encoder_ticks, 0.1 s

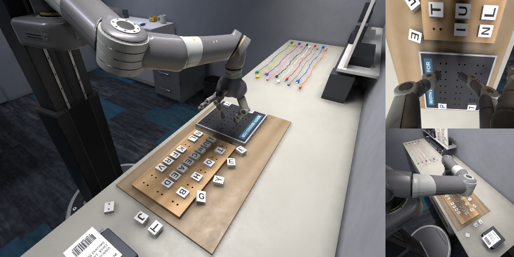R joints 27 109 78 96 98 -96 111, 557 230 877, 2 1 -100, -99 16 -2, 37, tips 0 -32 176, 30 125 157, 0 29 178, -30 124 157. Torso joints 977. Camera 755 -492 1373, -36 71 -60, 90 44 -2
2354,3288,2938,3140,3162,953,3314,37,0,-32,176,30,125,157,0,29,178,-30,124,157,977

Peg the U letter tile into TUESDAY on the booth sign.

2452,3288,2907,3212,3152,948,3296,37,0,-31,175,30,124,157,0,28,178,-30,124,157,978
